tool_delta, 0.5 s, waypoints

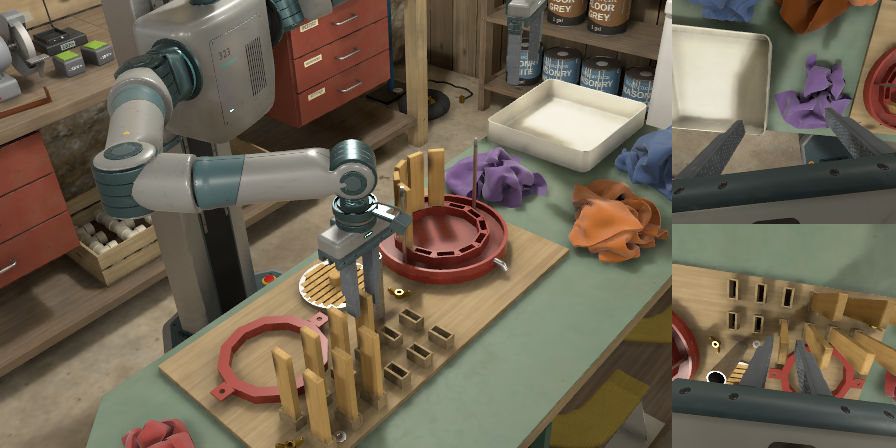R -25 815 915, 0 100 0, -71 0 -70, 34. L 369 710 1562, 0 100 0, -51 0 -86, 128. Base. Camera 967, -5 58 81, 100 9 0

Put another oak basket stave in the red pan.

R500499518500501500500 L500500500500500500500 B500500500
